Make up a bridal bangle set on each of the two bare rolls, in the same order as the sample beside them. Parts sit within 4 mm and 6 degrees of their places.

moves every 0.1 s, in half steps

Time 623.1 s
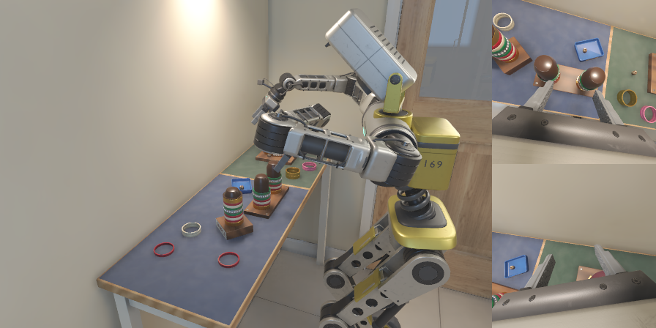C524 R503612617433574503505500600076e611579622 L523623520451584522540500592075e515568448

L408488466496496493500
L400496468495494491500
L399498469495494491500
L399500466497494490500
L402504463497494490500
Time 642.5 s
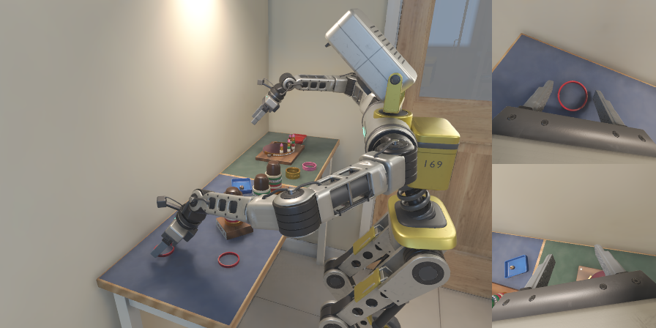C524 R503612617433574503505500600076e611579622 L434655455435574516525500597076e523595402

L499518503
hold
hold
L500500500500500500480
hold
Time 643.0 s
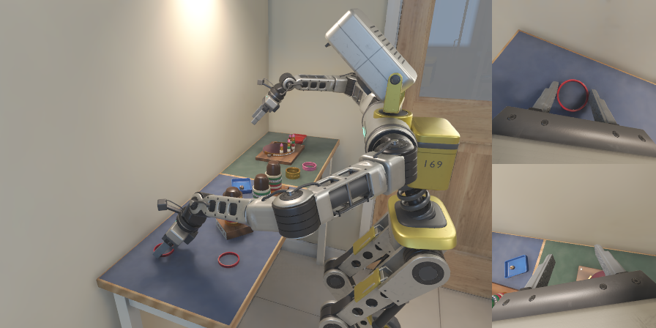C524 R503612617433574503505500600076e611579622 L434657456435574517525500597058e523596402

hold
L500500500500500500497
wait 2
L504482503e502486495
L508464507e503478492
L523442519e503472489
L541432535
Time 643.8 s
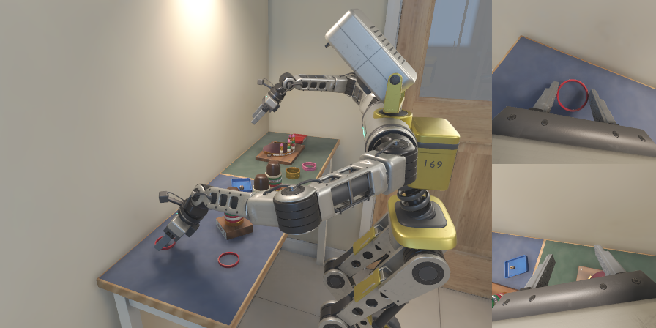C524 R503612617433574503505500600076e611579622 L435652457435574517525500597058e523592401

L546428550
L544430563
L539432572
L538436575
L544440572
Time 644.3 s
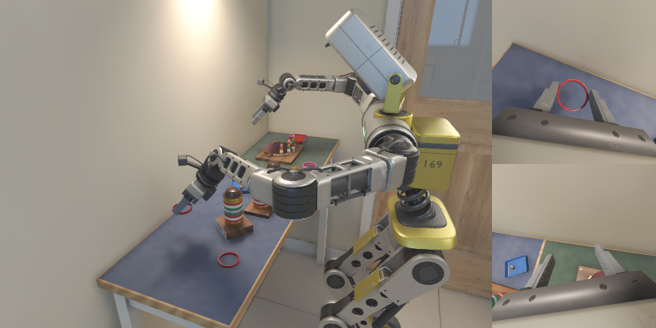C524 R503612617433574503505500600076e611579622 L448631474435574517525500597058e521585404

L554444569
L564450564
L574456556
L582462550e493472522
L588466545e494470523
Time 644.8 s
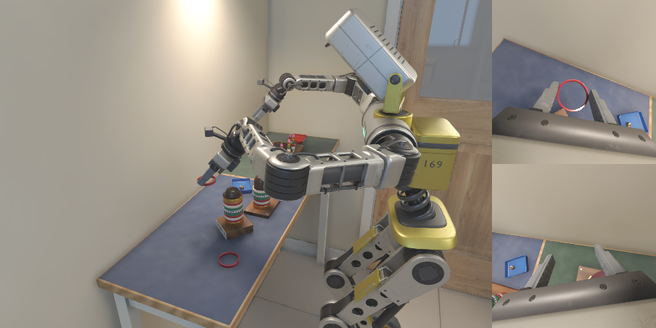C524 R503612617433574503505500600076e611579622 L464619490435574517525500597058e518578412

L593474540e494474523
L594480539
L596488538
L594500539
L585512539
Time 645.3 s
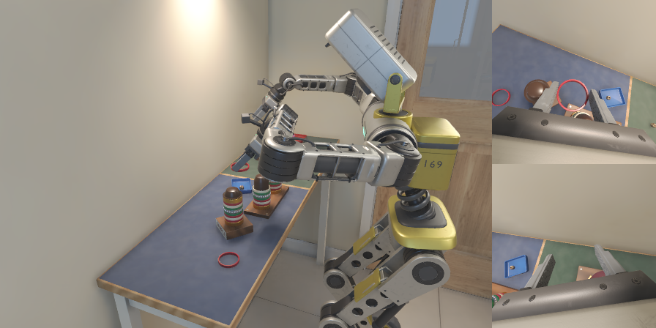C524 R503612617433574503505500600076e611579622 L489613501435574517525500597058e516573421

L573522537
L556530530
L541530524
L524524517
L514516509
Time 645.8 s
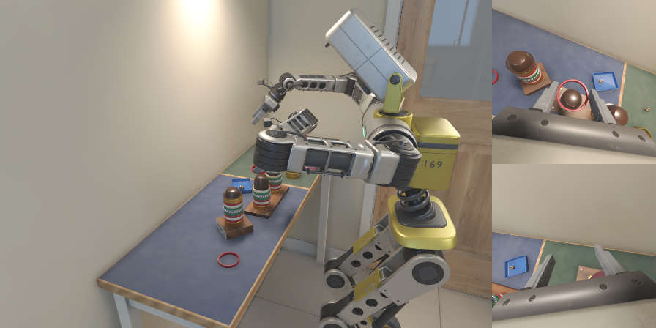C524 R503612617433574503505500600076e611579622 L506620509435574517525500597058e513574434

L506508504
hold
hold
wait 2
L498520501
L498542501
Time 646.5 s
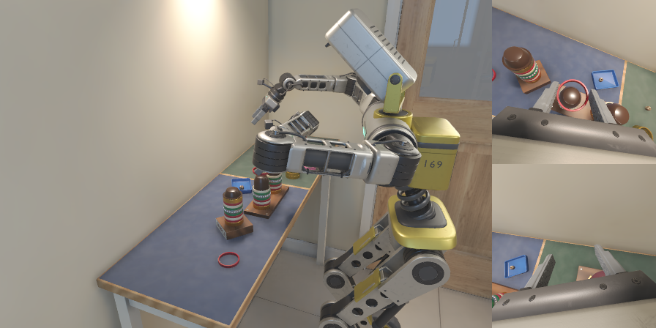C524 R503612617433574503505500600076e611579622 L506622510435574517525500597058e513576435

L500558500
L502562499
L502548499
L500524500500500500518
hold
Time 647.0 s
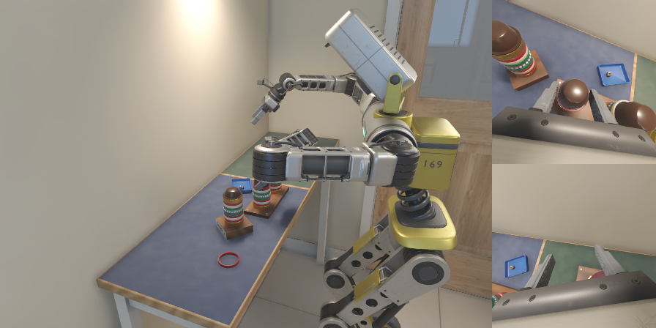C524 R503612617433574503505500600076e611579622 L506635510435574517525500597069e512583436

L500502500
hold
hold
hold
L504480498
L509458495
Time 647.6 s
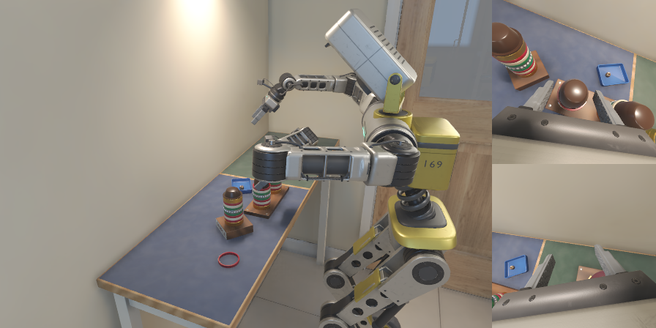C524 R503612617433574503505500600076e611579622 L507632509435574517525500597076e512582436

L515430490500502500500
L515408486
L509406478500504500500
L498418470500504500500
L483440450500504500500e520470429
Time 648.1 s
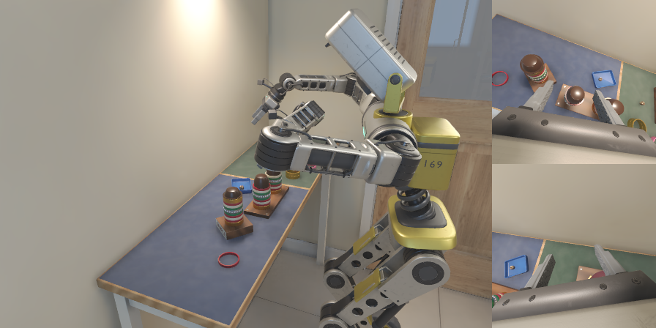C524 R503612617433574503505500600076e611579622 L509610503436574519528500596076e515571429

L472460431500506500500
L461482415500506500500
L456500406500506500500
L455518404500508500500
L457532407500508500500
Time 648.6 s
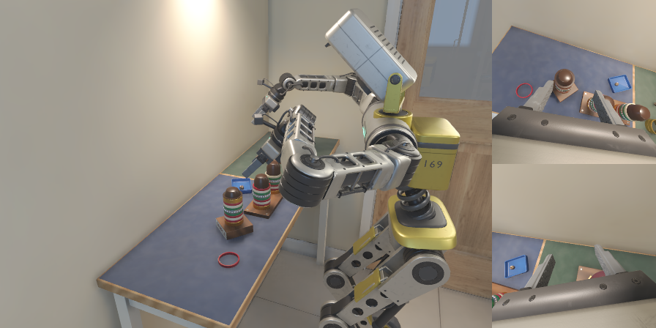C524 R503612617433574503505500600076e611579622 L498609479437574523534499594076e526575398

L456544410498506501500
L458554414498506501500
L462562418500506500500
L465570423500506500500
L469578431500506500500
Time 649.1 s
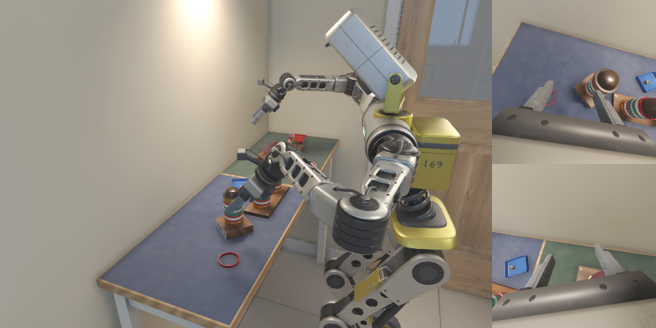C524 R503612617433574503505500600076e611579622 L488623459439574526539500592076e547586377

L472584436500504500500
L476584445
L482580455
L487568466
L492556475
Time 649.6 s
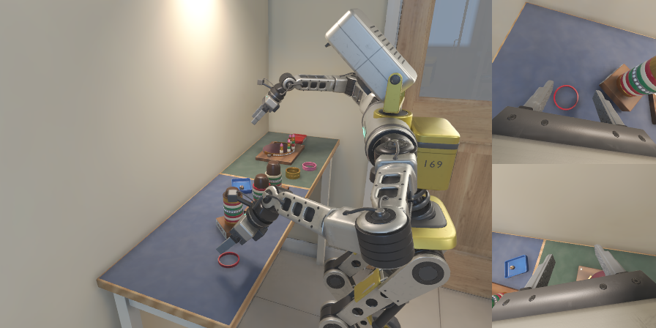C524 R503612617433574503505500600076e611579622 L482646445439574528541500591076e556589372

L494538485500500500500
L495522491
L498510496
hold
hold
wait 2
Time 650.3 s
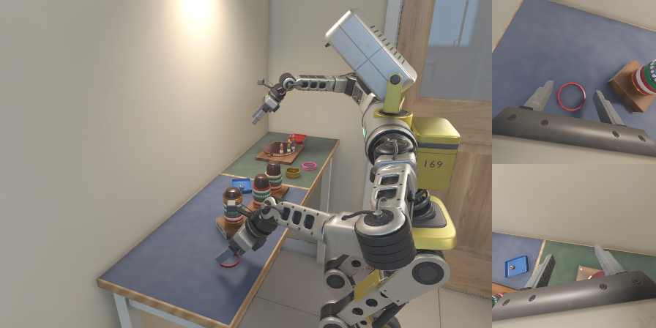C524 R503612617433574503505500600076e611579622 L482651443439574528541500591076e556590372

L500516500
L500532500
L500532500
L501518502
L500508500
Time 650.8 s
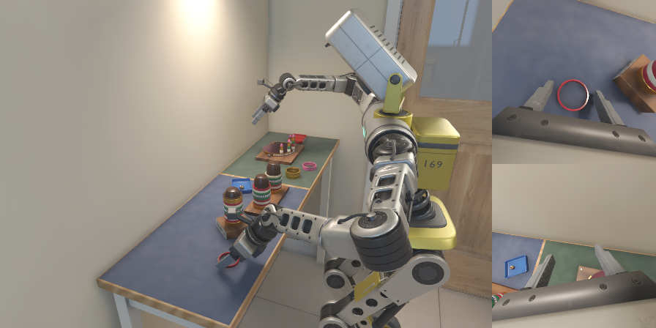C524 R503612617433574503505500600076e611579622 L482656443439574528541500591076e555591373

hold
hold
L501500502500500500480
hold
hold
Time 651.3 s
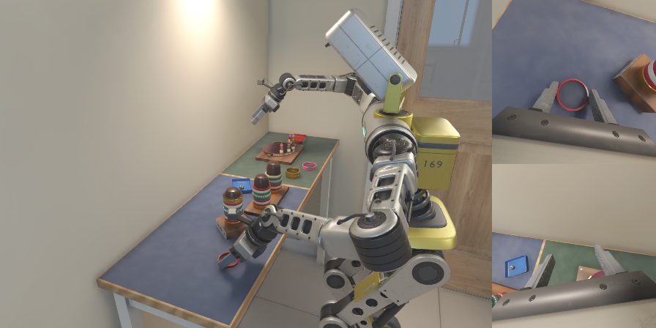C524 R503612617433574503505500600076e611579622 L482657443439574528541500591059e555591373

hold
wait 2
L501480502
L500458504
L504430512
L507408519
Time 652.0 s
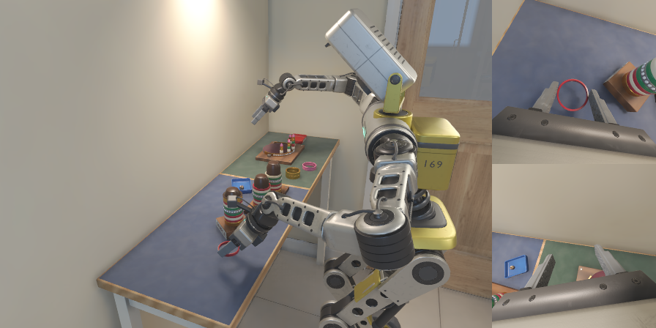C524 R503612617433574503505500600076e611579622 L482646445439574528541500591059e556590372

L510396524
L511398530
Re502500499 L518408547e469480514
L524418564
L531434578
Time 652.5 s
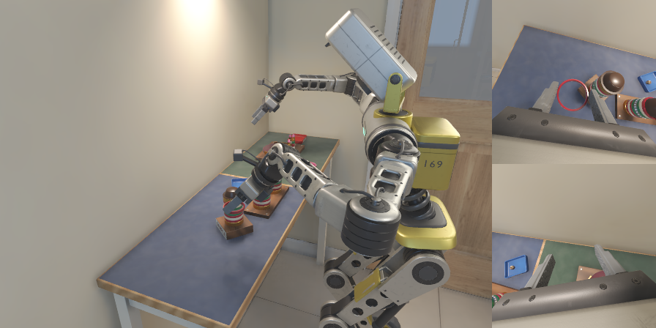C524 R503612617433574503505500600076e611579622 L487620457439574528541500591059e550585375

L534452588
L535464594
L538472600e416470577
L540480601e420466593
L540486601e426468601
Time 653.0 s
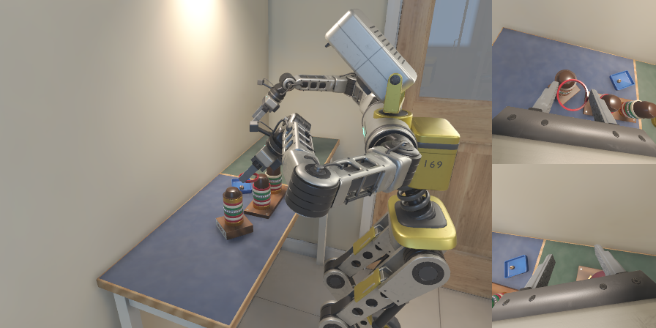C524 R503612617433574503505500600076e611579622 L498612484439574527541500591059e529578394

L539492602
L539494602
L541498602
L541502602500502500500
L541506602
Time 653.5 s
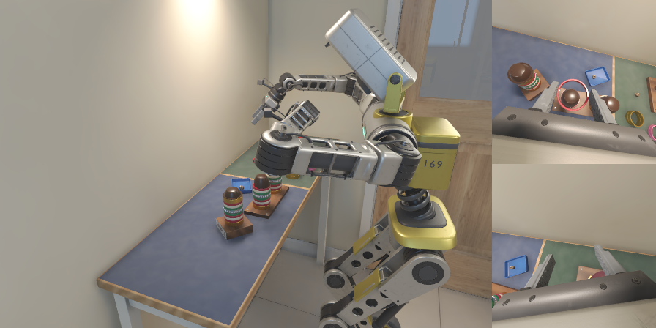C524 R503612617433574503505500600076e611579622 L507611509439574527541500591059e515572426

L540512599
L537520594
L533526582
L527530565
L520530548
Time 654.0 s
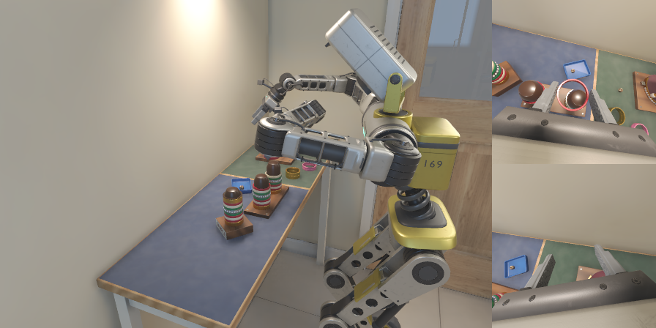C524 R503612617433574503505500600076e611579622 L517618533439574527541500591059e514573454

L511524530
L506516517
L504508507
hold
hold
hold
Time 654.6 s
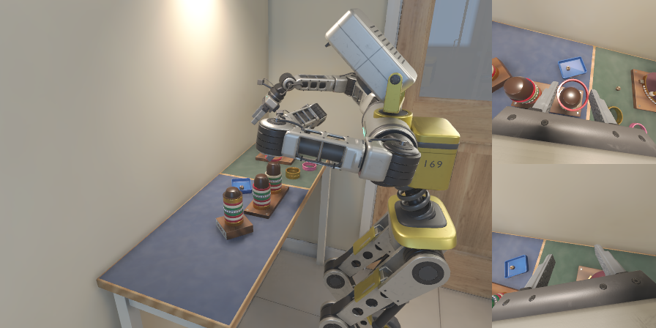C524 R503612617433574503505500600076e611579622 L518621537439574528542500591059e515575459

hold
L500518500
L500540500
L500558500
L500564500
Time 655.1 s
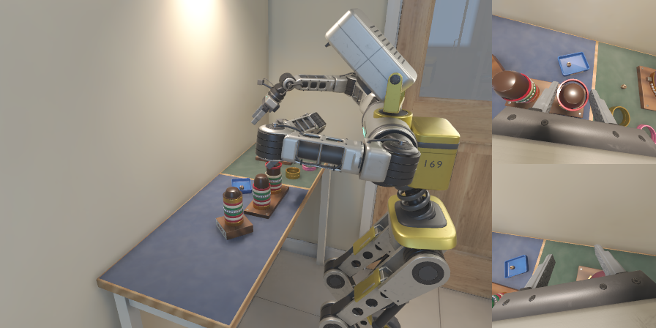C524 R503612617433574503505500600076e611579622 L518630537439574528542500591059e515579460

L500546500
L500522500500500500517
L502508499
hold
L500500500
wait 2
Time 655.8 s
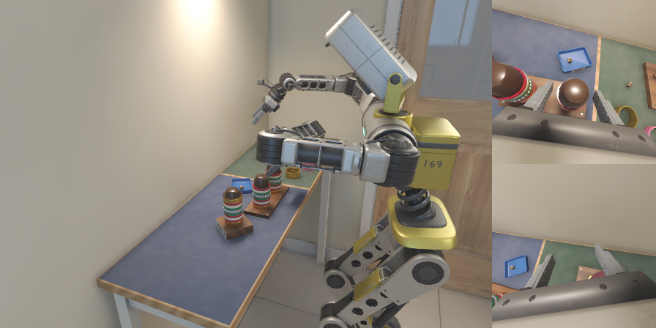C524 R503612617433574503505500600076e611579622 L518635536439574528542500591076e515583460

hold
L514490493
L534480487
L558466481500506500500e504476507
L574458482500516500500e507468510
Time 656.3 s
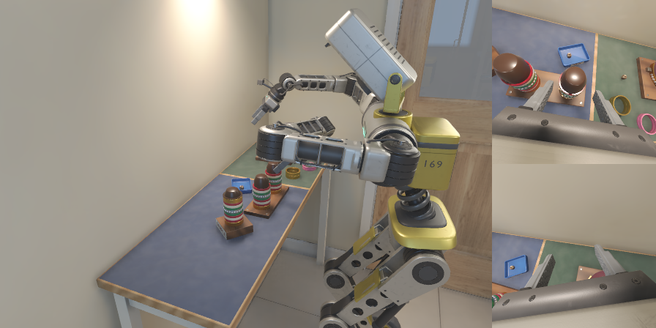C524 R503612617433574503505500600076e611579622 L528629534440574530545500589076e515580461

L578460494500524500500
L568472510500528500500
L550488533500532500500
L533502551500534500500
L515514560500534500500
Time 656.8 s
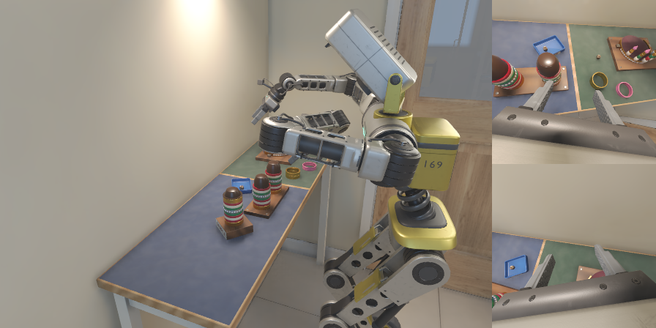C524 R503612617433574503505500600076e611579622 L541625539449574544566500575076e517576465

L503522563499536498500
L494526564500536500500
L492530563500536500500
L493532564500538500500
L494536566502538499500
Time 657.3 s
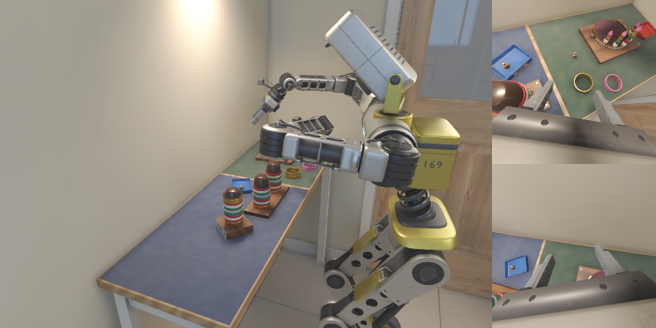C524 R503612617433574503505500600076e611579622 L541633558469575559589500546076e517581467

L497540564502534499500
L500544561500530500500
L502542553500522500500
L505540540500512500500
L506530524
